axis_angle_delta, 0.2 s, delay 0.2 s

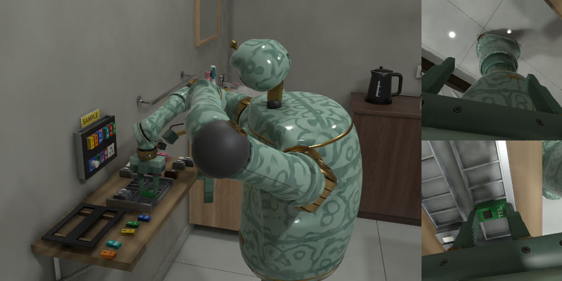R 409 -313 893, -1 1 -100, -91 41 1, 41. L 278 122 1112, 0 0 -100, 0 -100 0, 110. Base. Camera 409 1041 1567, -14 -93 -35, -99 15 2

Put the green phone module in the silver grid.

right position: -0.1 -0.1 -0.1; rotation: 0.08 0.94 -0.33 0.1; gripper: 5.6
left position: 0.0 0.0 0.0
base: 0.0 0.0 0.0
